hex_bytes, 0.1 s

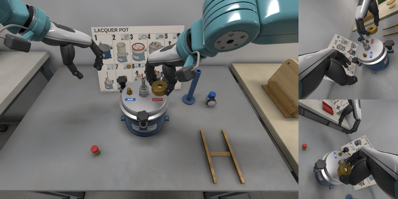R 30 271 277, 0 100 0, -68 0 73, 38, tips 15 20 124, 21 73 125, 4 72 125. L -177 249 323, 0 100 0, -70 0 -72, 42, tips 15 -18 125, 21 -75 125, 4 -75 125. Base. Head 0 50. Camera 1282, 0 77 64, 100 0 0

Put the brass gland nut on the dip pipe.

7F38C77797FC80871DC15800800800800800800800800800800800800800800800901800800800800800800800800800800800800800800
